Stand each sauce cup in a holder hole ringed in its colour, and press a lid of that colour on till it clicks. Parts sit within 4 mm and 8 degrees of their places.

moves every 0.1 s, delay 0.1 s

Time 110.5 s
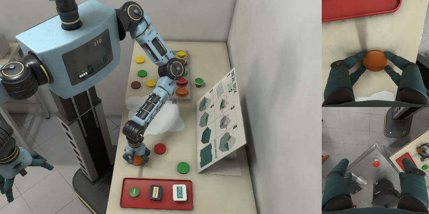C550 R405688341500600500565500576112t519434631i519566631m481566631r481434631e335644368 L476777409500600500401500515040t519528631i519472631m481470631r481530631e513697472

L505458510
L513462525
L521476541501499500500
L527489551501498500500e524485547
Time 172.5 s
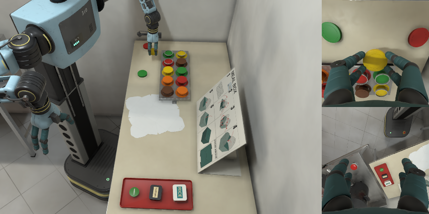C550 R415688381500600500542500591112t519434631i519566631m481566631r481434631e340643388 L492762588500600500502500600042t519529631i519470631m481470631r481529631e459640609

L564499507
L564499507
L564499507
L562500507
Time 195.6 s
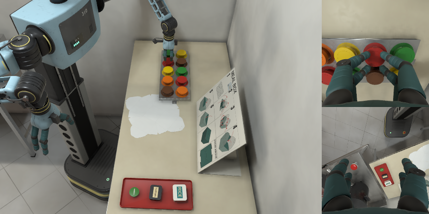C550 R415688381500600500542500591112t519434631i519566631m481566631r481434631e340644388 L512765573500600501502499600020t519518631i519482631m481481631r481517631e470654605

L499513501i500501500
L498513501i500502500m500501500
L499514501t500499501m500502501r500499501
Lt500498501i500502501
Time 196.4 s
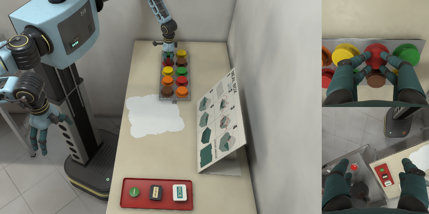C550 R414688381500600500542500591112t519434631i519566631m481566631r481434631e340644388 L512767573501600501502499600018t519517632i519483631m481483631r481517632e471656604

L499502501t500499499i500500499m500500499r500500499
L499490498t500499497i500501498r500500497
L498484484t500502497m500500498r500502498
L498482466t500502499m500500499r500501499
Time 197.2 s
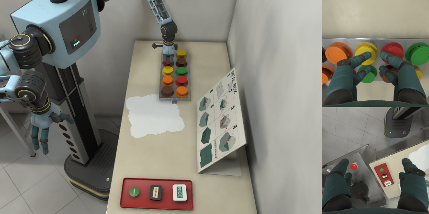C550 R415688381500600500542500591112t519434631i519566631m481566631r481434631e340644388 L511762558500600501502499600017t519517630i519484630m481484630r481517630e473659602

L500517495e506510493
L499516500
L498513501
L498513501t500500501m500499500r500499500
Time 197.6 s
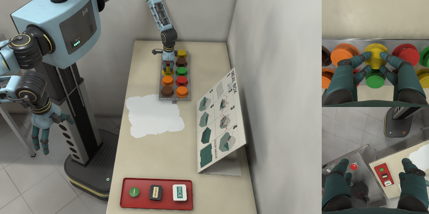C550 R415688381500600500542500591112t519434631i519566631m481566631r481434631e340644388 L511767553500600500502500600017t519517631i519483631m481484631r481517631e475663599

Lt500499501i500499501r500498500
Lm500498501r500496501
Lt500498502i500497502m500497501r500495501
L498514502t500497502m500496502r500494501
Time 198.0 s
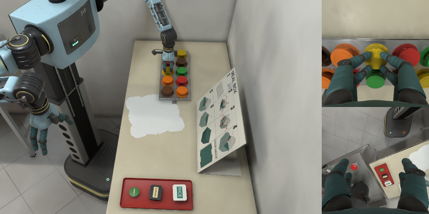C550 R414688381500600500542500591112t519434631i519566631m481566631r481434631e340643388 L511767553501600501502499600017t518517631i519484631m481484631r481518631e476664599

Li500497502r500494500
L498512501
L498501500t500502499i500501500m500501500r500501499
L498489497t500504498i500502499m500502499r500503498
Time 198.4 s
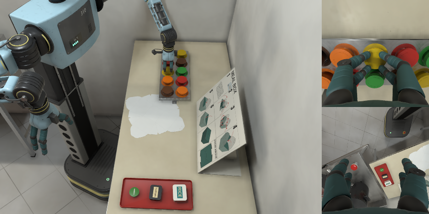C550 R414688381500600500542500591112t519434631i519566631m481566631r481434631e340644388 L511767553501600501502499600017t518515632i519482632m481482632r481515632e476663599

L499484482t501505497i500503499m500503499r500505499
L499483464t500502499i500502499m500501499r500502500
L497490451t500499501i500500499
L497498449i500499500m500499500
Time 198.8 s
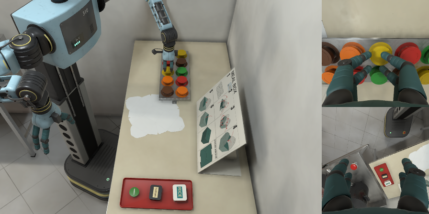C550 R415688382500600500542501591112t519434631i519566631m481566631r481434631e340644388 L511763547500600500502500600019t519519630i519484631m481484631r481517631e476663599

L499508463t500498501
L500515481
L499517495
L499515500
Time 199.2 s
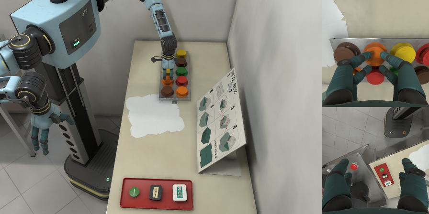C550 R415688381500600500542500591112t519434631i519566631m481566631r481434631e340644388 L511765533500600501502499600017t519517631i519484631m481484631r481517631e481671592

L498513501
L499513501m500499501
L499513501i500499501r500499500
Li500499502r500499501
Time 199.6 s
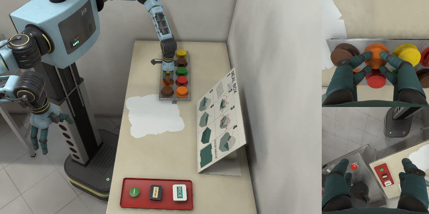C550 R414688381500600500542500591112t519434631i519566631m481566631r481434631e340643388 L511767533501600501502499600017t519517631i519484630m481484631r481517631e481673590

Lt500499501m500498502r500498501
Li500498503m500497503
Lt500498502i500497503m500496503r500497501
L499512502
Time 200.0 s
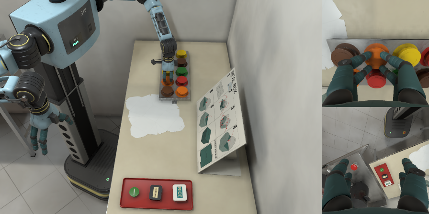C550 R414688381500600500542500591112t519434631i519566631m481566631r481434631e340643388 L511767533501600501502499600017t519517631i519484631m481484631r481517631e481673590

L499501502
L499489498t500500499i500499499m500498499r500500499
L499484483t500501497i500499497m500498497
L499483465i500500497m500500497
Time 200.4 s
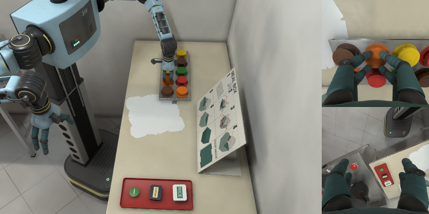C550 R415688381500600500542500591112t519434631i519566631m481566631r481434631e340644388 L511765532500600500502500600017t519516632i519483632m481482632r481516632e481673591

L496491452t500501499i500500499m500501499e516515472
L496498450t500500501i500500501
L498508464m500501501
L499515482
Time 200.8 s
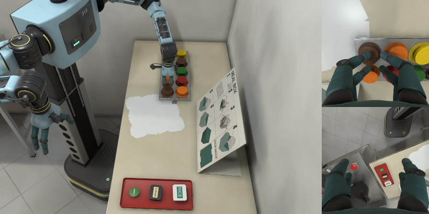C550 R415688381500600500542500591112t519434631i519566631m481566631r481434631e340644388 L510763516500600501503499600018t519517630i519483631m481483630r481517631e486677583

L499517495
L498515501
L499512502
L499514502
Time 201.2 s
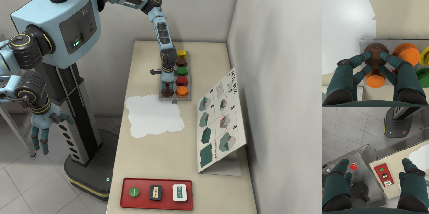C550 R415688381500600500542500591112t519434631i519566631m481566631r481434631e340644388 L511767513500600500502500600017t519517631i519483631m481483631r481517631e487681578

hold
L499513502t500500501i500501501m500500501r500499501
Lm500499501
Lt500499502i500500502m500499502r500498502
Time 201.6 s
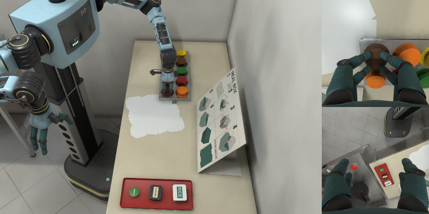C550 R414688381500600500542500591112t519434631i519566631m481566631r481434631e340644388 L511767513501600500503500600018t518517631i519484631m481484631r481517631e487681578

Lm500498502
L499511503
L499501502
L502489502
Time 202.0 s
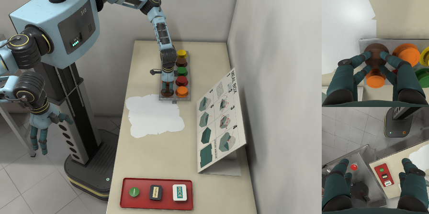C550 R414688381500600500542500591112t519434631i519566631m481566631r481434631e340644388 L511767513500600501503499600017t518516632i519483632m481483632r481516632e487681578

L517484501t500501499i500500499m500500499r500501499
L535483499r500501498
L547490498
L549498498
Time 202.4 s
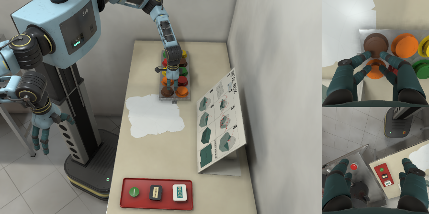C550 R415688381500600500542500591112t519434631i519566631m481566631r481434631e340644388 L519763513500600500502500600017t518517631i519483631m481483631r481516631e488679578

L536508499
L519515500
L505517501
L500515502
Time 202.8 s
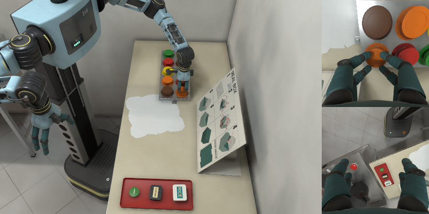C550 R415688381500600500542500591112t519434631i519566631m481566631r481434631e340644388 L530766512499600500503500600018t518517631i519483631m481483631r481517631e491681571

L499512501
L499513501t500499500
L499513501
Lt500498501i500500501m500499501r500500501
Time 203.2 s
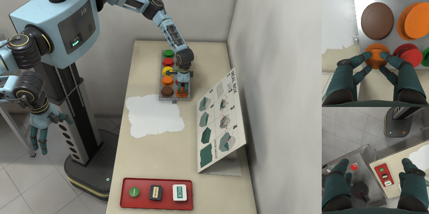C550 R414688381500600500542500591112t519434631i519566631m481566631r481434631e340644388 L530767512500600500503500600018t518518631i519483631m481484631r481517631e491682569

Lt500497501m500498501
Li500499502m500497502
Lt500496501i500499502r500500501
hold
L499511501
L499501501t500500499i500500499m500499500r500501500
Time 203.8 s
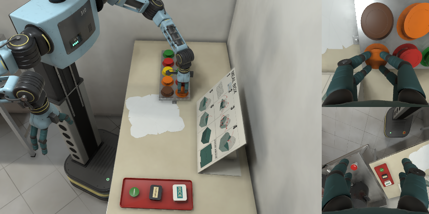C550 R414688381500600500542500591112t519434631i519566631m481566631r481434631e340644388 L530767512500600501503499600017t518517632i519483632m481483631r481516631e491682569

L499489504t500500498m500500499r500501499
L499483520t500501497i500501498
L500482538t500501499i500500499
L498491552t500501501
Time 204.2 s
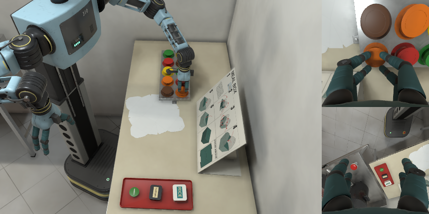C550 R416688381500600500542500591112t519434631i519566631m481566631r481434631e340644388 L531764514500600501503499600017t518516630i519483631m481483631r481517631e490680572

L499499554i500500501e489481532
L499509539t500500501i500500501
L501515520m500500501r500500501
L500517506
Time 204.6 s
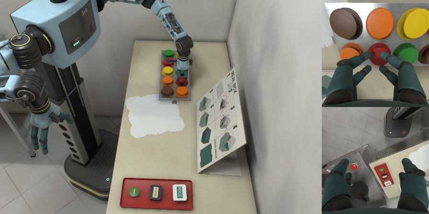C550 R415688382500600500542500591112t519434631i519566631m481566631r481434631e340644388 L530763531500600500502500600018t518517631i519483631m481483631r481517631e486674584

L500515501
L498512501
L498513501t500499500r500499500
hold
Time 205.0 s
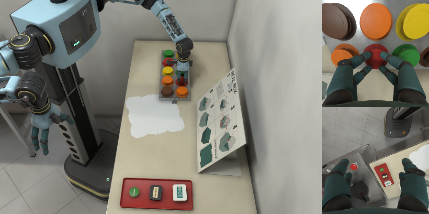C550 R415688381500600500542500591112t519434631i519566631m481566631r481434631e340644388 L531767533501600500502500600017t518517631i519484631m481483631r481517631e486676583

Lt500498501i500499501m500499500r500498500
Li500498501
Lt501497502i500498502r500497500
hold
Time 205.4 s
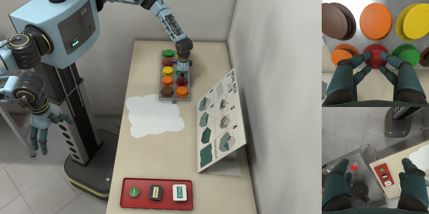C550 R414688381500600500542500591112t519434631i519566631m481566631r481434631e340644388 L531767533501600500502500600017t518517631i519483631m481483631r481517631e486676583

L498511501
L499501501t500502499i500501500m500501500r500501500
L499489504t500504498
L500484519t500506498i500502499m500502501r500503500
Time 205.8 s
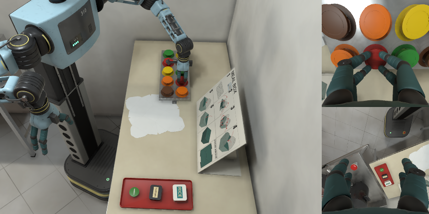C550 R414688381500600500542500591112t519434631i519566631m481566631r481434631e340644388 L530767533500600501503499600016t519515632i519483632m481483631r481515631e486676583

L500482536t500502499i500501499m500501500r500502500
L499491549t500499501r500501500
L499499550i500499500m500499500
L500508536t500498501m500499500
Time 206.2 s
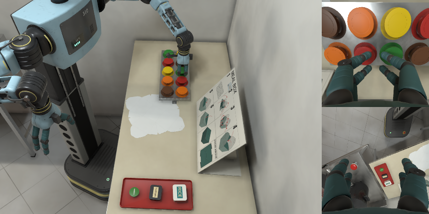C550 R415688381500600500542500591112t519434631i519566631m481566631r481434631e340644388 L531762543500600500503500600018t519519630i519484631m481484631r481517631e483670590

L501515519
L500517506
L500515501
L499512500
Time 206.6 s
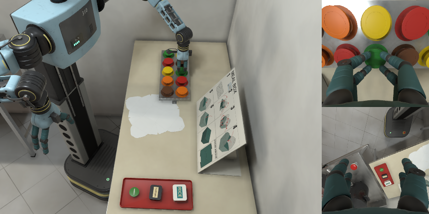C550 R415688381500600500542500591112t519434631i519566631m481566631r481434631e340644388 L531766553500600500502500600017t519517631i519483631m481483631r481517631e481669593

L498514500r500499500
L499514501t500499500i500499501
Lm500498501r500498500
Lt499498501i500498502r500497500
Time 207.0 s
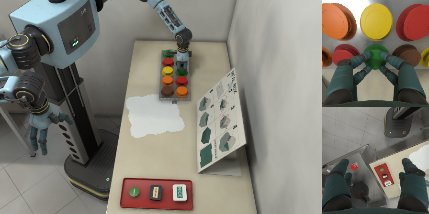C550 R414688381500600500542500591112t519434631i519566631m481566631r481434631e340644388 L531767553501600501502499600017t519517631i519484630m481484631r481517631e481670592

Li500498503m500497502
Lt499497502r500496501
L499512500
L499501500t500500499i500499500m500500499r500502500
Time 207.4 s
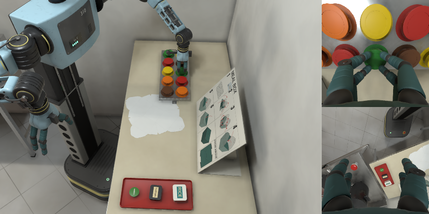C550 R414688381500600500542500591112t519434631i519566631m481566631r481434631e340644388 L531767553500600500502500600017t518517632i519483632m481483631r481515631e481670592

L499489503i500500499r500504499
L500484518t501501497i500500498m500501499r500506498
L500483536t501501499r500503499
L498491548i500500499r500500501
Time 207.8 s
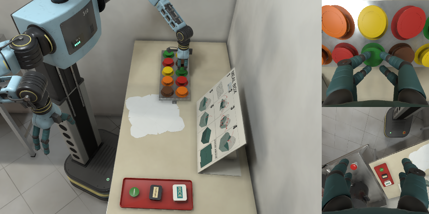C550 R416688381500600500542500591112t519434631i519566631m481566631r481434631e340644388 L531764556500600500502500600017t519517630i519483631m481483631r481518630e480668594

L498498550t500500502i500500501r500498501
L500508537t500500501i500500501
L501515519
L500517506
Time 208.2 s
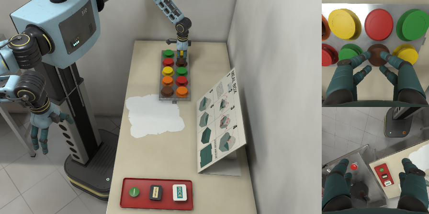C550 R415688382500600500542500591112t519434631i519566631m481566631r481434631e340644388 L531764572500600500503500600018t519517631i519483631m481484631r481517631e476663599

L499515501
L498513500
L498513500t499500500
L499514500t499499501
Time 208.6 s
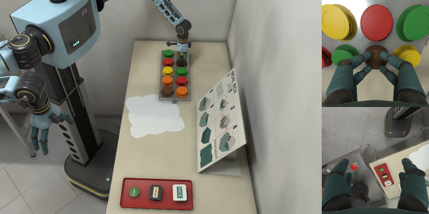C550 R415688381500600500542500591112t519434631i519566631m481566631r481434631e340644388 L531767572501600500502500600017t519517631i519484631m481484631r481517631e477665598

Li500499501
Lt498497502i500498502m500499501r500498501
Li500498503m500498502
Lt498497501
